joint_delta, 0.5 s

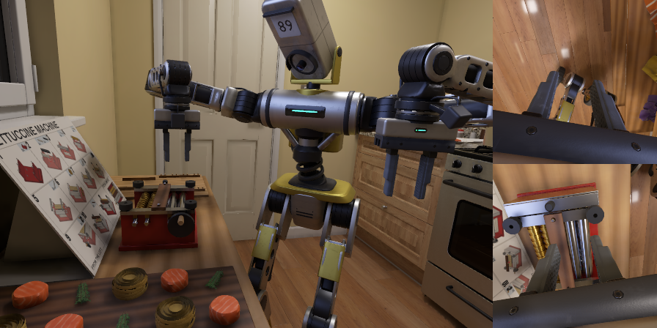R joints 116 64 -104 120 104 -92 12, 370 -255 183, 1 1 -100, -68 73 0, 39. L joints 106 62 -91 111 -78 99 -112, 401 270 198, 0 0 -100, 31 -95 0, 40. Torso joints 338. Base. Camera 969 240 341, -88 -43 -22, -45 89 5

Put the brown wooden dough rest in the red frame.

R539525538552554449504542 B500500500
